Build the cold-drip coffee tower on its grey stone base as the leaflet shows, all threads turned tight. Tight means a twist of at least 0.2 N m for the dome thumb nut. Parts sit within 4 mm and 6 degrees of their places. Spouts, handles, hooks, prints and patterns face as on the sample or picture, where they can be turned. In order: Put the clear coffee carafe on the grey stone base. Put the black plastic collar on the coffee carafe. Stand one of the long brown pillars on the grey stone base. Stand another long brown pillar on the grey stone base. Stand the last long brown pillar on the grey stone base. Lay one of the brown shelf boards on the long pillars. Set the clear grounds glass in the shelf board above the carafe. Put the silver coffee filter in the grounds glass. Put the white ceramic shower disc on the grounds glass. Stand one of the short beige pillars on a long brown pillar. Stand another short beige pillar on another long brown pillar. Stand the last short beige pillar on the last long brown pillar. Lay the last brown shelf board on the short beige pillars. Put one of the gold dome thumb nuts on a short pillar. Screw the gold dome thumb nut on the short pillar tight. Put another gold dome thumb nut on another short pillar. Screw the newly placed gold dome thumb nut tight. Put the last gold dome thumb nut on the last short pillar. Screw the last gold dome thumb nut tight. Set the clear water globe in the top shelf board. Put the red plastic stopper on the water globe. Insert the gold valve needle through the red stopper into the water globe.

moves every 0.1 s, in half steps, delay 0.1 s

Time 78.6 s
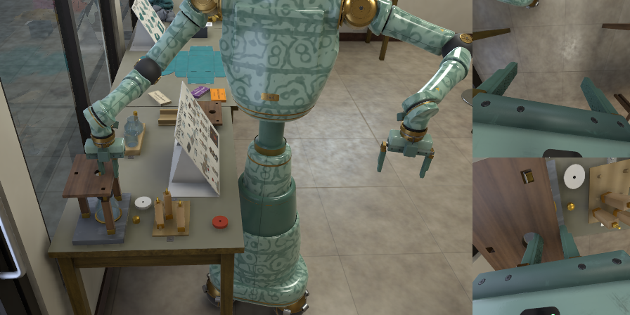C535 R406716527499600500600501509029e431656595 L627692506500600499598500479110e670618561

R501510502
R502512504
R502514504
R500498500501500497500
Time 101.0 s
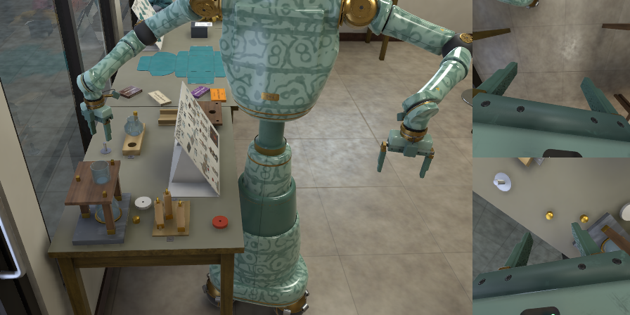C535 R381723598500600500583499444067e424642650 L627692506500600499598500479110e670618561

R477544592501512502500
R477544592501512502500
R477546592500510500500
R480548584500510500500
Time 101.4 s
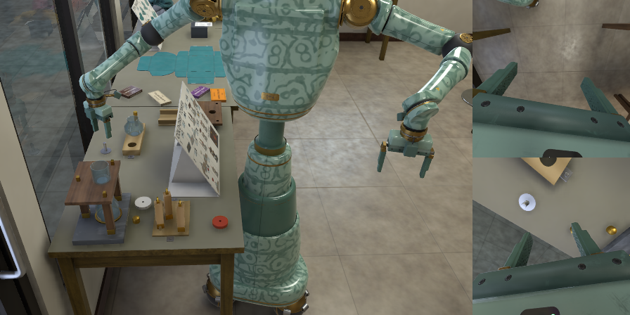C535 R376733618501600500578499437067e429645654 L627692506500600499598500479110e670618561

R483554569501510502500
R486554549501508502500
R494544526
R499526507
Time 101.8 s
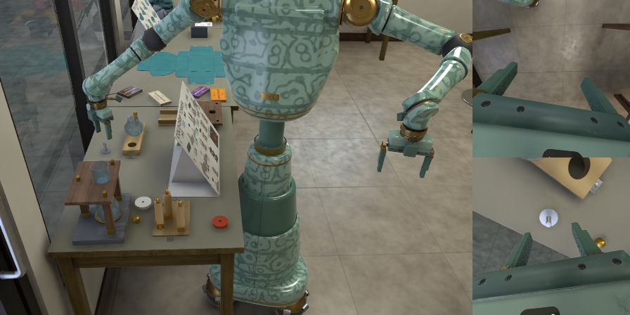C535 R374744630500600500574500433067e431650650 L627692506500600499598500479110e670618561

R500510500
hold
R499500498
hold
